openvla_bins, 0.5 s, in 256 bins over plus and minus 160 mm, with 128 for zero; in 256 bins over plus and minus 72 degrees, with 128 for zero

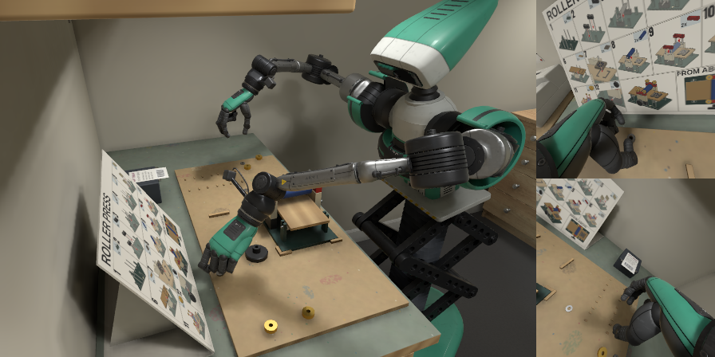R -104 -151 1188, 0 88 47, -94 17 -31, 44, tips 15 17 125, 23 76 125, 6 76 125, -10 40 66, -21 39 60. L -113 199 843, -20 78 59, 64 -36 68, 16, tips 17 -25 106, 17 -69 108, 6 -44 74, -10 -40 66, -21 -39 60. Base. Camera 1415, 1 -88 -47

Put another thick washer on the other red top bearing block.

128 128 128 128 128 128 117 128 128 128 128 128 128 128 128 128 128 128 128 128 128 128 128 138 135 128 128 128 42 128 128 128 128 128 128 128 128 128 128 128 128 128 128 128 128 128 128
